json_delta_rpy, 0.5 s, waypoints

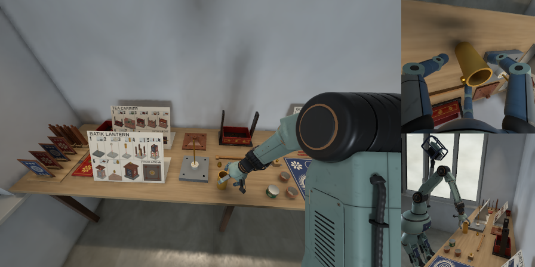R 450 94 895, 17 34 -92, 41 83 38, 81, tips 0 -49 146, 42 24 147, -42 24 147. Base. Head 3 41. Camera 56 214 1551, 75 4 -66, 5 -100 0

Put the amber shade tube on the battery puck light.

{"arm": {"position": {"x": 0.5, "y": 0.9, "z": -3.5}, "rotation": {"roll": 0.0, "pitch": -0.1, "yaw": 0.0}, "grip": 0.43, "thumb": {"thumb_x": 0.0, "thumb_y": 17.0, "thumb_z": 1.0}, "index": {"index_x": -11.0, "index_y": -6.0, "index_z": 1.0}, "middle": {"middle_x": 11.0, "middle_y": -7.0, "middle_z": 1.0}}, "base": {"forward": -0.1, "left": 0.0, "turn_left": 0.0}}
